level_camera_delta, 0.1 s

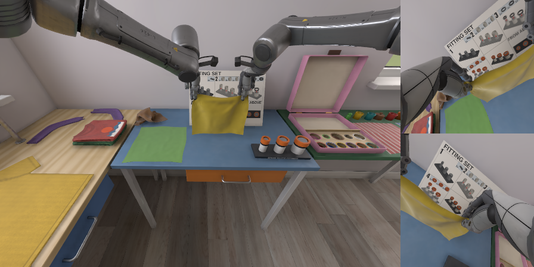R 182 267 588, 0 100 0, 1 0 100, 0, tips 18 47 133, 26 61 135, 6 59 134, -11 46 60. L -25 267 588, 0 100 0, -1 0 -100, 0, tips 19 -52 131, 29 -60 136, 5 -54 133, -11 -47 60. Base. Head 0 38. Camera 1256, 0 62 78, 100 0 0

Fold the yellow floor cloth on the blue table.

R501501499t500507498i499495498m500497498r500500500 L500501499t504467478i491524489m500516490r500500500 B500500500
